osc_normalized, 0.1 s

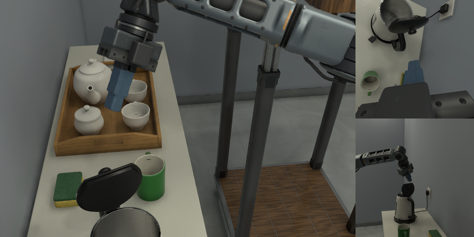R 492 -700 375, 41 -37 -84, 31 -80 51, 0. Camera 1065 -659 756, -80 10 -59, 12 99 0

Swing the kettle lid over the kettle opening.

[0.001, 0.000, 0.000, 0.000, 0.000, 0.000, 1.00]
